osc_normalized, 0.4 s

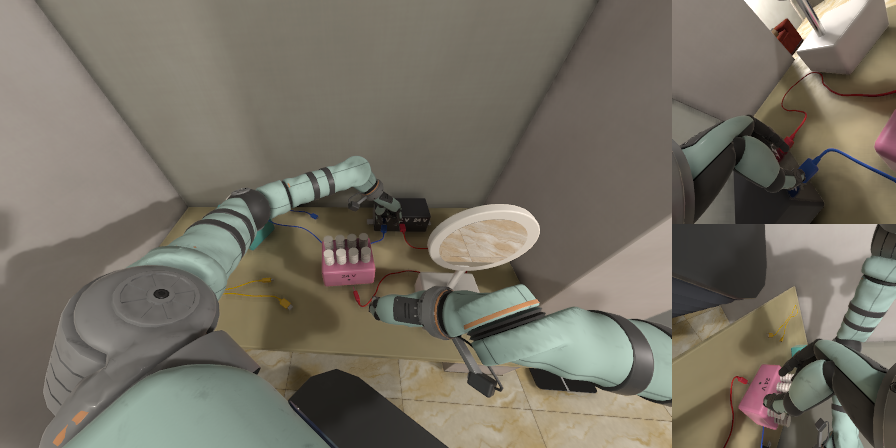R 300 87 974, 44 23 -87, -46 89 0, 18, tips 12 18 105, 13 60 105, 5 37 63. L 585 217 868, 5 0 -100, -41 91 -2, 18, tips 14 -18 104, 13 -61 105, 5 -37 61. Base. Head 35 42. Camera 118 50 1385, 53 43 -73, 57 -82 -6

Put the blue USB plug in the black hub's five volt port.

[0.000, 0.000, 0.000, 0.000, 0.000, 0.000, 0.56, 0.000, 0.000, 0.000, 0.000, 0.000, 0.000, 0.000, 0.000, 0.000, 0.045, -0.164, 0.074, 0.028, -0.004, 0.168, 0.56, -0.007, 0.000, -0.001, -0.002, 0.006, -0.001, 0.000, 0.000, 0.000, 0.000, 0.000, 0.000, 0.000, 0.000]
